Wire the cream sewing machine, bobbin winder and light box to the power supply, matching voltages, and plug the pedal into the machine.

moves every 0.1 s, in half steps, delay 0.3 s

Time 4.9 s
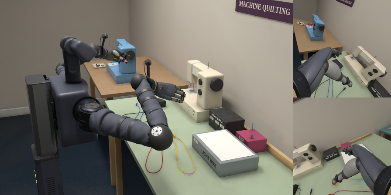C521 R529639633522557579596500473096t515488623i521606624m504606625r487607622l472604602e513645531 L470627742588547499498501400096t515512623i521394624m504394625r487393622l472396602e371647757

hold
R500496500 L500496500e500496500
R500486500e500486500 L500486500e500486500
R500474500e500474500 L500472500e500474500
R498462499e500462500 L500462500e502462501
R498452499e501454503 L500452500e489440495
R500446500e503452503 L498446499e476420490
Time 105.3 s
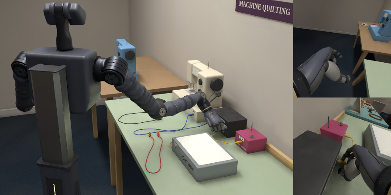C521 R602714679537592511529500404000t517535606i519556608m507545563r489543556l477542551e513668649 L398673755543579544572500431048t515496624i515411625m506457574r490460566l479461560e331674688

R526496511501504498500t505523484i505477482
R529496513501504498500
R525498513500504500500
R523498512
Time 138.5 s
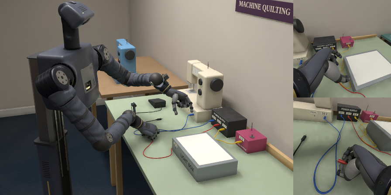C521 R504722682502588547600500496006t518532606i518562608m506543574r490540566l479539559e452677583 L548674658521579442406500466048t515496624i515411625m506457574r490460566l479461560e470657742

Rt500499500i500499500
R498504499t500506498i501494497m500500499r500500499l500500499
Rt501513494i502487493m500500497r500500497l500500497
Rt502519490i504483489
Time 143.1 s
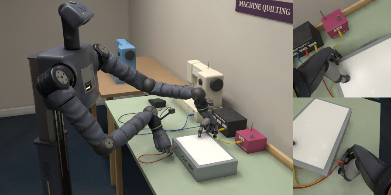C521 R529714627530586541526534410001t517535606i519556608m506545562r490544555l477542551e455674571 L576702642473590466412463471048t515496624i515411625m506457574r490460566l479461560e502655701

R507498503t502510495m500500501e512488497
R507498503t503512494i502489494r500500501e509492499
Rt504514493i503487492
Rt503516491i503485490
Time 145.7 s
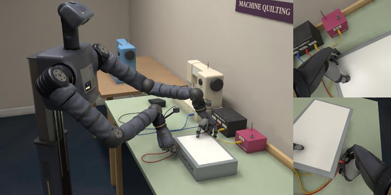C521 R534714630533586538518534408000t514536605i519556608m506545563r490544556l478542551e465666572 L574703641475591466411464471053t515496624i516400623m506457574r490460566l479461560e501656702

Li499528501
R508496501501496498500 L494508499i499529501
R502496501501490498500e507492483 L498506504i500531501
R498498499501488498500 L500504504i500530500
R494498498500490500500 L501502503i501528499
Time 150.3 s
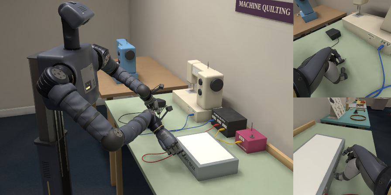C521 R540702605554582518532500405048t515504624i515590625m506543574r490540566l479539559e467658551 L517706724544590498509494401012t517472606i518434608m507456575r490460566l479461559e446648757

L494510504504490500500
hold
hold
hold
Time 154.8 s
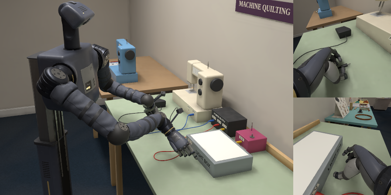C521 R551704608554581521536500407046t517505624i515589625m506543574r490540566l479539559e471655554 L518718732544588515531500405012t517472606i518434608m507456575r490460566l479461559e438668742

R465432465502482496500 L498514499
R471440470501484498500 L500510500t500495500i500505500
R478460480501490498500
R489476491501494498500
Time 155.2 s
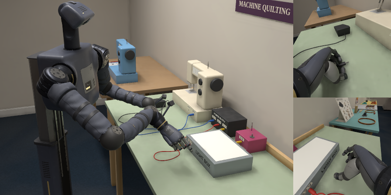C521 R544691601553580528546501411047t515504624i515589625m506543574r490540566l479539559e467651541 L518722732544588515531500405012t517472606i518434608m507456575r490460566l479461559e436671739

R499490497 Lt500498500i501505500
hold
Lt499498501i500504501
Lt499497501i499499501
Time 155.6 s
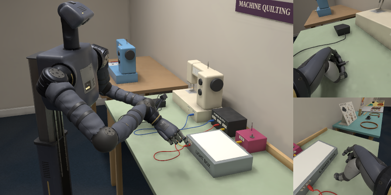C521 R539681597552579533554500416048t515504624i515589625m506543574r490540566l479539559e463647531 L518722732545588515531500405006t518468606i518439607m507456574r490460566l479461559e436671739

Lt500498499i500502499
Lt501492495i502509494m500500497r500500498l500499498
Lt501486491i503516490r500500497l501500497
Lt501484491i503516491m500500497l501499497
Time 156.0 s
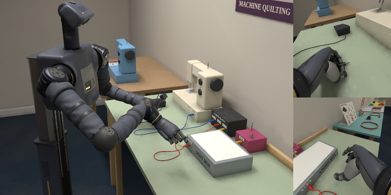C521 R539681597552579533554500416048t515504624i515589625m506543574r490540566l479539559e463647531 L518722732545588515531500405003t518467606i518442608m507456574r490460566l479461559e436671739

Lt501483491i503516491m500500497r500500497l501499497
Lm500500497r500500497
L500496500m500500497l500500498
L498484499m500500497r500500497l500500498
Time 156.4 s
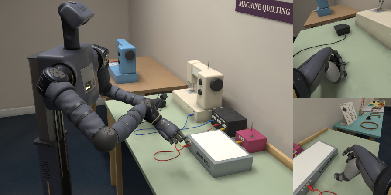C521 R539681597552579533554500416048t515504624i515589625m506543574r490540566l479539559e463647531 L518723732545588515531500405000t519465605i520444606m507456571r491460563l479461557e436671739

L501466503501502498500t501484491i503515491m500500497l500500498
L507456505499504497500t501489494i502511494m500500497r500499497l500499498
L526452511499506497500t500493496i501507496m500500497r499499497l500499498
L554448521500510496500m500500497e534480523
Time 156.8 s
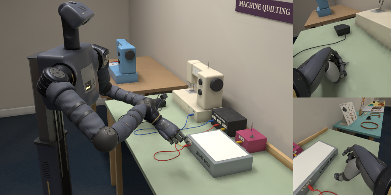C521 R539681597552579533554500416048t515504624i515589625m506543574r490540566l479539559e463647531 L518721732545588515531500405000t518465606i519444607m507456568r491460560l479460554e436671739

Re503492497 L580456527m500499498r499499498l500499499e554482516
L595472532500502500500t501493496l500499499e571492497
L593492531501498503500e574502484
L578510527501494503500t501492496i501508496r500498500e567508476
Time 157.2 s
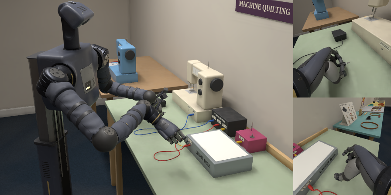C521 R539681597552579533554500416048t515504624i515589625m506543574r490540566l479539559e463647531 L524711734547587512526499404000t518465606i519444607m507456564r490459557l479459552e439667743

L558520518501492503500t501490495i502510495
L538522512499494502500t501488493i502511493
L519518506499496502500t502486492i503513492
L506510501t502487493r500500499
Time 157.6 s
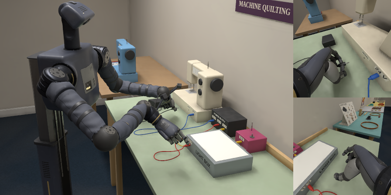C521 R539681597552579533554500416048t515504624i515589625m506543574r490540566l479539559e464646531 L545709742546588514529500404001t518465606i519444607m507455563r490458556l478458551e457668739

Lt502491496i497508496m500500499
Lt502493496i500507497
hold
hold
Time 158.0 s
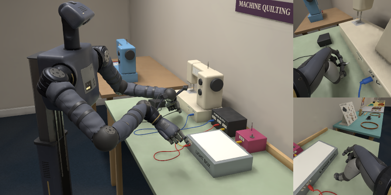C521 R539681597552579533554500416048t515504624i515589625m506543574r490540566l479539559e464646531 L549712743544588514531500405000t518465606i519444607m507455563r490457556l478458551e460669736

L510502507499498502500
L523504512498496504500
L531504513498496506500
R500500500 L531506513499496508500
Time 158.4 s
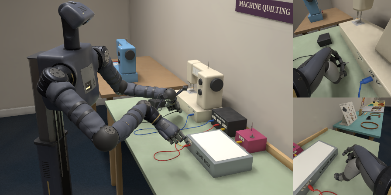C521 R539681597552579533554500416048t515504624i515589625m506543574r490540566l479539559e464646531 L549712743544588514531500405001t518465606i519444608m507455562r490457556l478458551e460669736

L524504510
L517502507499500502500
L511500505
L509500504
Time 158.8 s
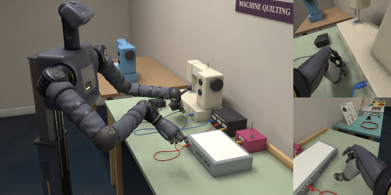C521 R539681597552579533554500416048t515504624i515589625m506543574r490540566l479539559e464646531 L556714746540591515534500406001t518465606i519444608m507455562r490457556l478458551e468668733

L508500501
L508500501
L507498503
L507498503
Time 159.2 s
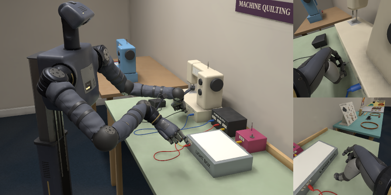C521 R539681597552579533554500416048t515504624i515589625m506543574r490540566l479539559e464646531 L558714747539591514534500406001t518465606i519444608m507455562r490457556l478458551e469668732

Lt501492496i502508495m500500501
Lt502490495i502510494
Lt502488494i502512493
Lt503486493i503513492
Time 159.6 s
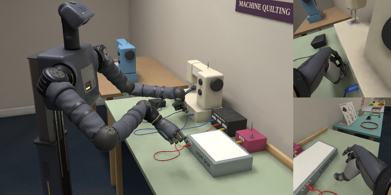C521 R539681597552579533554500416048t515504624i515589625m506543574r490540566l479539559e464646531 L559714747539591514534500406001t518465606i519444608m507455562r490457556l478458551e470667731

Lt503482489i503517488
L508498501t503478486i502521484
L512500503t504476485i505522484
L516500504
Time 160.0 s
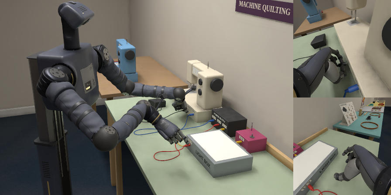C521 R539681597552579533554500416048t515504624i515589625m506543574r490540566l479539559e464646531 L559714747539591515534500406001t518465606i521444608m507455563r490457556l478458551e470668731

L517498505
L517498505
L522498505500500500500
L524498504
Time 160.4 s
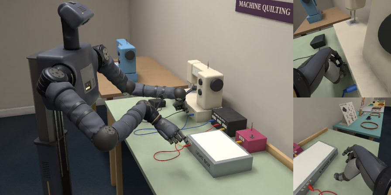C521 R539681597552579533554500416048t515504624i515589625m506543574r490540566l479539559e464646531 L561714747539591514534500406000t516464606i519444608m507455563r490457556l478458551e472667731

L529498504
L527498503
R504502500 L523498503
L521496502
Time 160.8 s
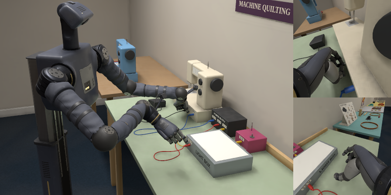C521 R538681597552578533554500416048t515504624i515589625m506543574r490540566l479539559e464646531 L562714748539591515534501406000t514464605i519444608m507455563r490457556l478458551e474667730

hold
hold
L514498502
L508498501
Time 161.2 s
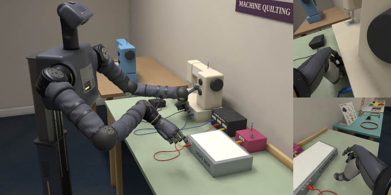C521 R538681597552578533554500416048t515504624i515589625m506543574r490540566l479539559e464646531 L563714748538591515535501406000t513464605i519444608m507455563r490457556l478458551e475667729

L502500501
L498500499e493496510
L497500501
hold
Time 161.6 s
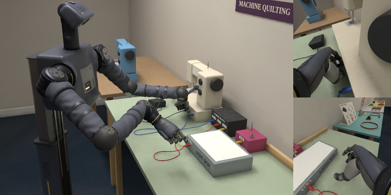C521 R539681597552579533554500416048t515504624i515589625m506543574r490540566l479539559e464646531 L563714748539591515535500406000t514464605i519444608m507455563r490457556l478458551e474667729

hold
L506500501t505481488i505519487m500499498r500499499l500500499
R499500502 L513498501t504485491i503515490r500499498l500499499
L514498502t504487493i503514492
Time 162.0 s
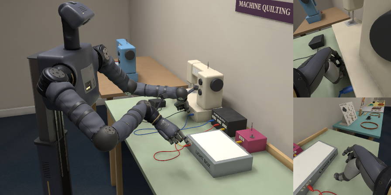C521 R539681596552579533554500416048t515504624i515589625m506543574r490540566l479539559e464646531 L563714748539591515534500406000t515464606i519444608m507455563r490457556l478458551e473666730

L512500503t503489494i502512493r499500500
L506500502t502496498i501504498m500500501r500500501l500501500
L501500503t501501500i499500500
L503500503t500502500i497499499
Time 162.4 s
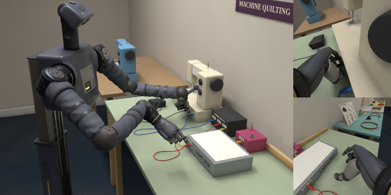C521 R538681597552579533554500416048t515504624i515589625m506543574r490540566l479539559e464646531 L563714748539591515534501406000t514464605i519444608m507454561r490456554l478457549e474666730

Lt500503500i498497499
Lt500504501i499496500
L500498500t501508502i498491500m500501505r500500503l501502502
L496486498t502506501i499494500m500502507r500501505l501502505
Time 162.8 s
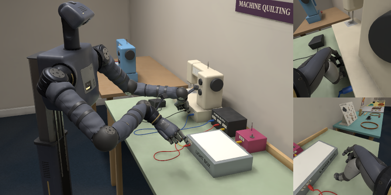C521 R539681597552579533554500416048t515504624i515589625m506543574r490540566l479539559e464646531 L563714748539591515534500406003t514466605i519442608m507454562r490456555l477458550e474666730

L494472498t503503500m500501506r500503507l501502507
L493466497500502500500i500499500m500500506r500502504l501501506
L492462492498506499500t501503500i500495500m500500505r500500502
L493458482497520497500t499508500i499491499m499501505r500500502
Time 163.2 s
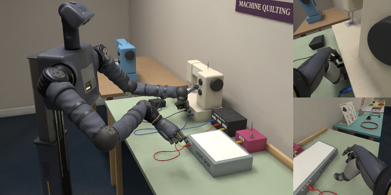C521 R539681597552579533554500416048t515504624i515589625m506543574r490540566l479539559e464646531 L563712748539591515534500406013t516473607i517434608m507456567r490457559l478460553e474666731

L494456469498532495500l500500502
L490456441497546492500i499495500r500500502e458484543
L486456416495554491500r500500502e456482542
L482462399497556492500e463486532
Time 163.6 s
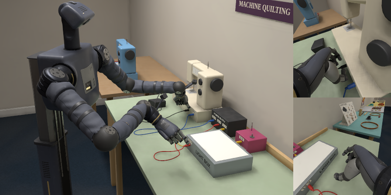C521 R539681597552579533554500416048t515504624i515589625m506543574r490540566l479539559e464646531 L561703745542590509524499403021t517478606i517428608m506456574r490459563l479461558e471665735

L483468393497554492500r500501501e471490522
L482472388497552492500r500501501e480492516
L484474389494550493500e487494510
L483474391494550493500e495496507
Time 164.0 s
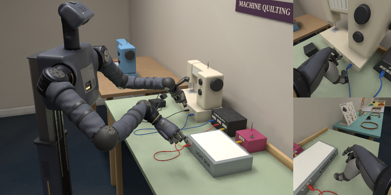C521 R539681597552579533554500416048t515504624i515589625m506543574r490540566l479539559e464646531 L558694725547588490485496401025t516481606i516425608m506457574r490459565l478461559e462662743

L482476390496550494500e501498503
L482474390497548492500e507498499
L483470391495548491500
L485468392494550493500
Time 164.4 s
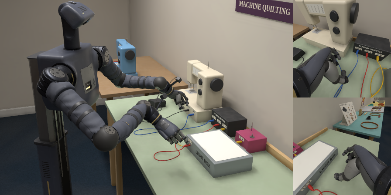C521 R539681597552579533554500416048t515504624i515589625m506543574r490540566l479539559e464646531 L554688700544585469449495414025t516481606i516425608m506457574r490460566l478461559e459660745

L486464394496550494500
L487462403497548492500e529492493
L488462417497544492500
L492468442496534494500
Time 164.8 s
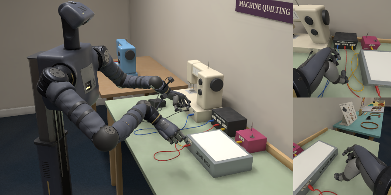C521 R539681597552579533554500416048t515504624i515589625m506543574r490540566l479539559e464646531 L550682676533581453421497439025t516481606i516425608m506457574r490460566l479461559e462661744

L494478463497522497500
L497488481498510499500
hold
hold
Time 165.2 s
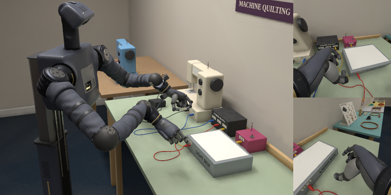C521 R539681597552579533554500416048t515504624i515589625m506543574r490540566l479539559e464646531 L547674660522579443407500464025t516481606i516425608m506457574r490460566l479461559e468659742

hold
hold
hold
hold
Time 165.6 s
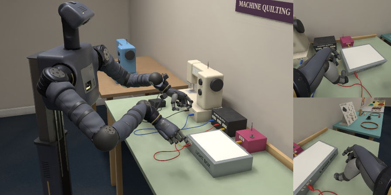C521 R539681597552579533554500416048t515504624i515589625m506543574r490540566l479539559e464646531 L547673658521579442406500466025t516481606i516425608m506457574r490460566l479461559e469659741

hold
hold
hold
hold
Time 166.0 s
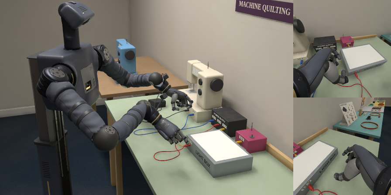C521 R539681597552579533554500416048t515504624i515589625m506543574r490540566l479539559e464646531 L547673658521579442406500466025t516481606i516425608m506457574r490460566l479461559e469659742

hold
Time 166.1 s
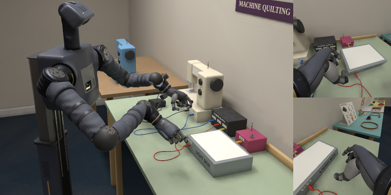C521 R539681597552579533554500416048t515504624i515589625m506543574r490540566l479539559e464646531 L547673658521579442406500466025t516481606i516425608m506457574r490460566l479461559e469659742

L500500500
done
